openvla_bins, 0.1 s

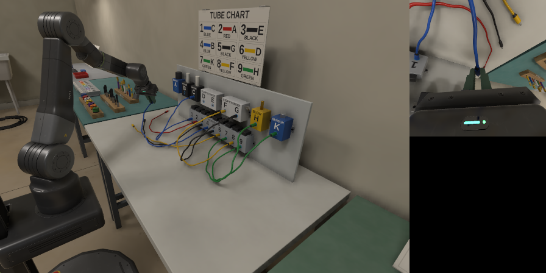R -295 -201 1271, 13 48 87, -97 -12 21, 11. Base. Camera 1422, 1 -89 -45

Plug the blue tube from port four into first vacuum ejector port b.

141 122 126 129 141 135 1 128 128 128
